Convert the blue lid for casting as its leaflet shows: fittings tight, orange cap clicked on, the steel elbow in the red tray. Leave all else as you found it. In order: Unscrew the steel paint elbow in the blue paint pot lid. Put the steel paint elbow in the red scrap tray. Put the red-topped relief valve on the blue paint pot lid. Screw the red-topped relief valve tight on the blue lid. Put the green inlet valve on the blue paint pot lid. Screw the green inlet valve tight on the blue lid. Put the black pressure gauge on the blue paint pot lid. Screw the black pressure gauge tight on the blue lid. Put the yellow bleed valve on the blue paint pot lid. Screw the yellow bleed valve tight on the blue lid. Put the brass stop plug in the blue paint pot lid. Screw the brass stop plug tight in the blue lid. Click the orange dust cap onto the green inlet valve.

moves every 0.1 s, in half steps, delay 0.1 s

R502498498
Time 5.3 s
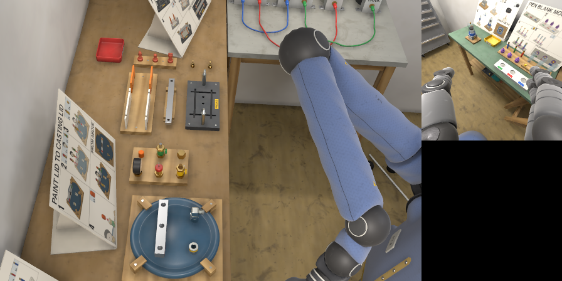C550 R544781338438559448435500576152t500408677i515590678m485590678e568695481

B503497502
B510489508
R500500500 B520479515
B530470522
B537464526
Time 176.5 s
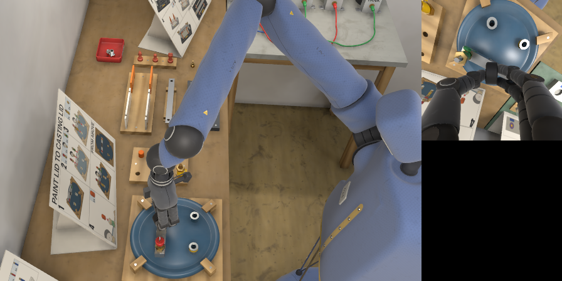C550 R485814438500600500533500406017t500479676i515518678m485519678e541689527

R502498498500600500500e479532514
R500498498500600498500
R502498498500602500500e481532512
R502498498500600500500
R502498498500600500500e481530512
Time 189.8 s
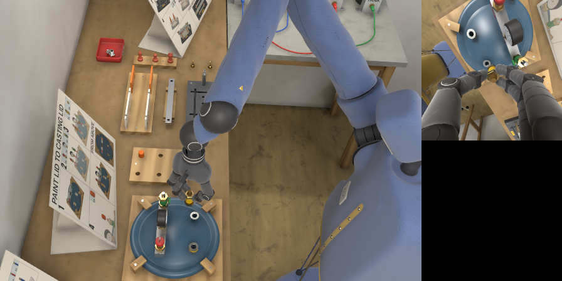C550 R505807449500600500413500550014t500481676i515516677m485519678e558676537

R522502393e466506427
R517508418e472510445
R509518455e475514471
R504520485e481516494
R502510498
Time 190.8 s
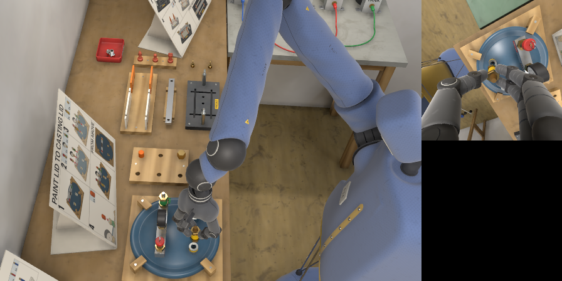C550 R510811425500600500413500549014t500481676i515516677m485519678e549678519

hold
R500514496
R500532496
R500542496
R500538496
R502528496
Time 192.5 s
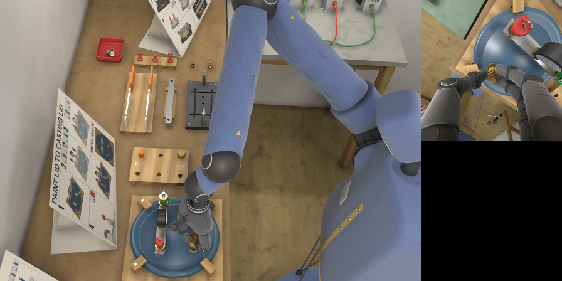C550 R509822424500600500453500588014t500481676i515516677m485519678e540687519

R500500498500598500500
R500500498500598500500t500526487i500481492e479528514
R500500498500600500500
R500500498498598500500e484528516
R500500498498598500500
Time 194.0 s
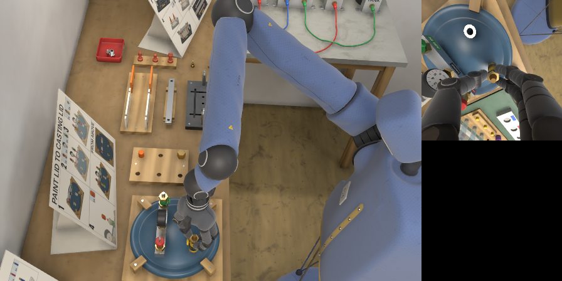C550 R509822426500600500577500436014t500481675i515515677m485519678e528707529

R504500496500596500500i500482492m500475489e489522505
R502498496500598500500
R502498496500598500500
R502498496500594500500e490520503
R502498496500592500500e494512501
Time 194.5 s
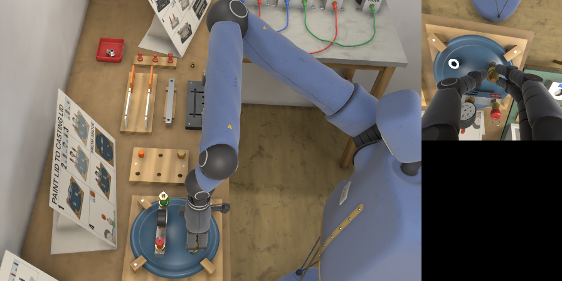C550 R510822426500600500498500400014t500481675i515515677m485519678e526713531

R502498496500590500500e509482495
R502496496500592500500e509480495
R500494496500588500500e502496498
R500494496500580500500e511478495
R500492496500568500500e521460490
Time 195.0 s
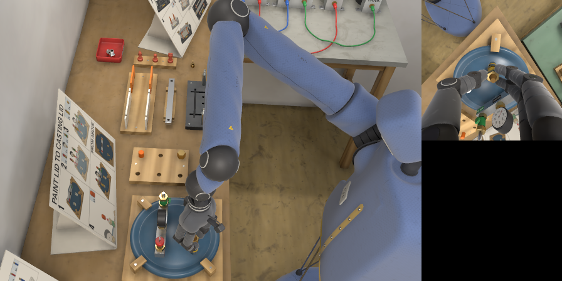C550 R510822425500600500425500434014t500481676i515515677m485519678e526711530

R500492498500542500500e517468494
R500492498
hold
hold
R500494498t500514495i500491497m500487496
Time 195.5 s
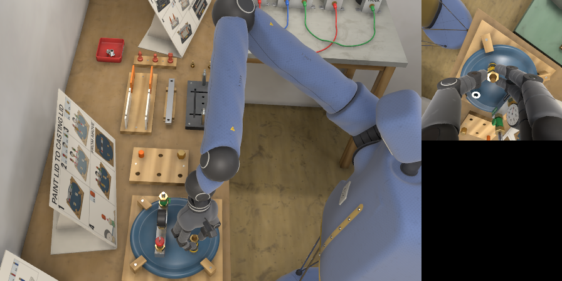C550 R510822425500600500411500455015t500480676i515515677m485519678e529705528

R500498498t500500499i500499500m500499500
Rt500499500i500501500m500501500
R500498500500494500500t500498500i500503500m500503500
R502498500500476500500t500498500i500504500m500504500
R502498500500454502500t500494500i500509500m500507500
R500498500502430502500t500493500i500510500e509484495
R500498500502412500500i500507500
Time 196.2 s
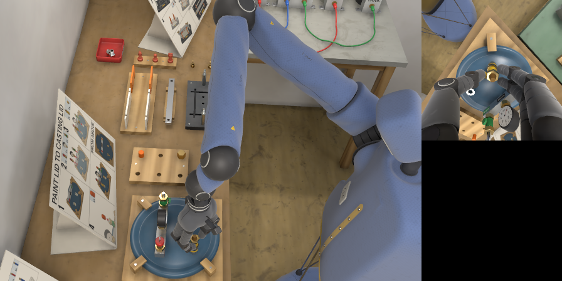C550 R510822425500600500424500435027t500474676i515522677m485525678e530704528

R502498500500402500500t500498500e514480496
R500498500500402500500
R500496500500402500500i500500501e513478494
R498498498500402500500
R498498498500402502500e513478490
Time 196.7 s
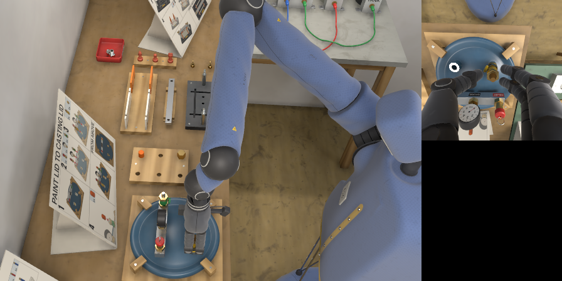C550 R509822426500600500505500400034t500470676i515527678m485527678e533698526

R500498496500402502500
R500496496500402500500e513478489
R500498498500402500500
R500498496500402500500e515478488
R500498496500404502500
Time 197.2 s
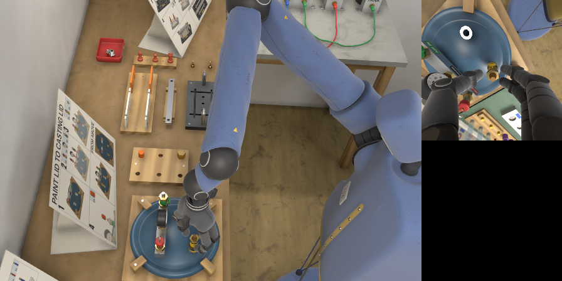C550 R509822425500600500583500444034t500470676i515527678m485527678e537692523

R500496496500402502500
R502498496500402500500e514478484
R501498494500402500500
R501498494500402502500e518476480
R502498496500404502500
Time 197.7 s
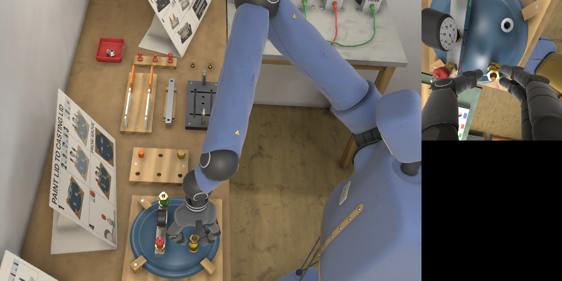C550 R508822424500600500595500532034t500470676i515527678m485527678e541685519

R504498498500404500500
R504498496500402500500e518478480
R504498496500402502500
R504496496500402502500
R504496498500402500500e518478480
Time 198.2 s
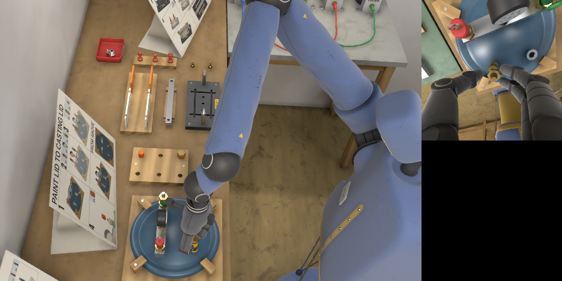C550 R509822424500600500532500595034t500470676i515527678m485527678e547678513

R504498498500402500500
R504498498500402500500e522478477
R504498500500402500500
R504498500500404500500
R504498500500410500500e518480478
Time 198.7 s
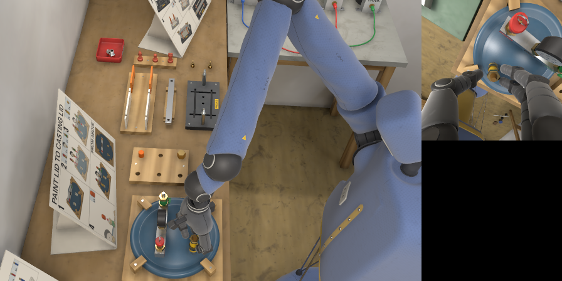C550 R509822424500600500444500583034t500470676i515527678m485528678e553672507

R502498500500420500500
R502498498500444502500
R502498500
R502498500500496500500
hold
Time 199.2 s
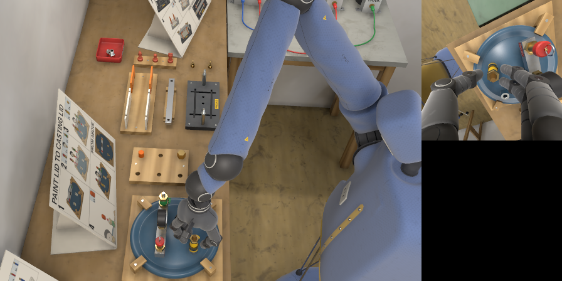C550 R510822424500600500411500546034t500470676i515527678m485528678e557668503

hold
Ri500498500m500499500
Rt500504501i500494500m500495500
hold
R502498498500502500500t500505500i500494500m500495500
Rt500506500i500494500m500495500
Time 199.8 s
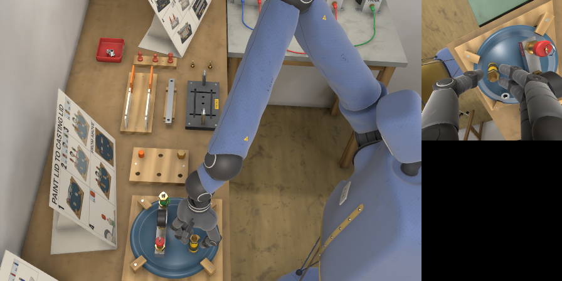C550 R510822424500600500411500546028t500473677i515523679m485524678e557668503

R502498498500502500500t500506500i500494500m500495500
Rt500505500i500494500m500495500
R502498498500502500500t500501499i500498499m500499499
Rt500512495i500490496m500491497
R502498498500502500500t500522490i500482492m500483493
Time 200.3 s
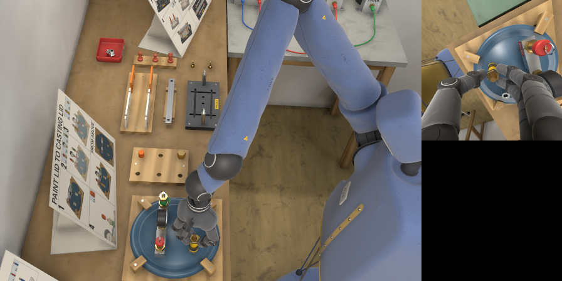C550 R510822424500600500412500548019t500478677i515518679m485520679e557668503

R502498498500510500500t500529485i500476489m500477490
R502496498500542500500t500528486
R502496498500576500500e482516516
R502496498500594500500
R502496498500600500500
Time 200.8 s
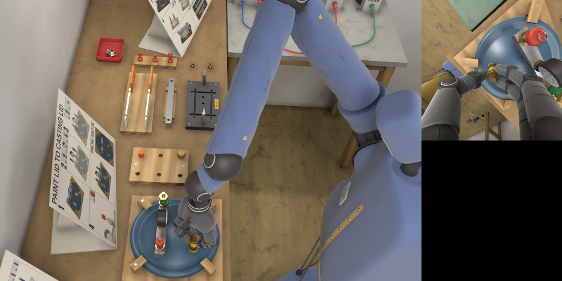C550 R509822424500600500430500572014t500480676i515516678m485519678e554670506

R500496498500598500500e476526521
R500496498500598498500
R502496498500598498500
R502496498500598500500e478526519
R502496498500596500500
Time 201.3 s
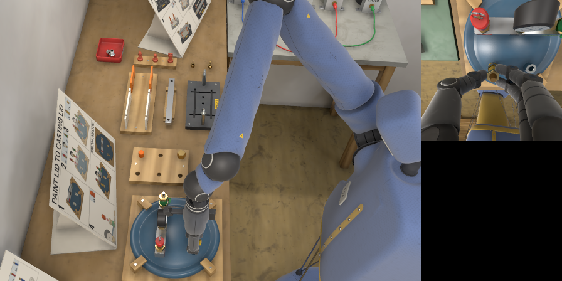C550 R509822424500600500515500599014t500480676i515516678m485519678e548677512

R502496498500598500500
R502496498500598500500e478526519
R502496498500598500500
R502496498500598500500e480526518
R502496498500598500500
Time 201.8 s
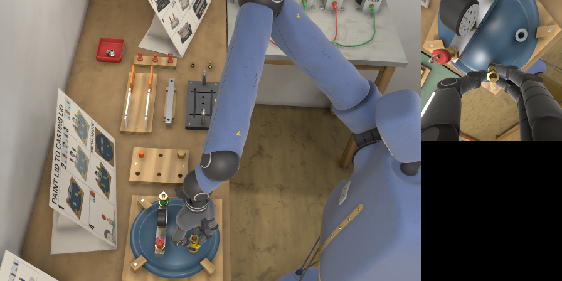C550 R508822425500600500587500549014t500480676i515516678m485518678e543683517

R502496498500598500500e482526518
R502496498500598500500
R502496498500598500500e482526518
R502496498500598500500
R502496498500598500500e484526516
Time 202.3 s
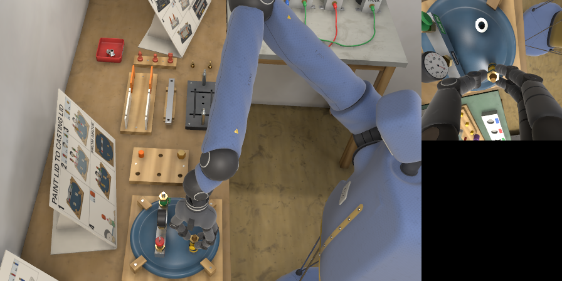C550 R508822426500600500592500460014t500480676i515516678m485519678e538690522

R502496498500598500500
R502496498500598500500e485524514
R502496498500600500500
R502496498500598502500e485524512
R502496498500598500500
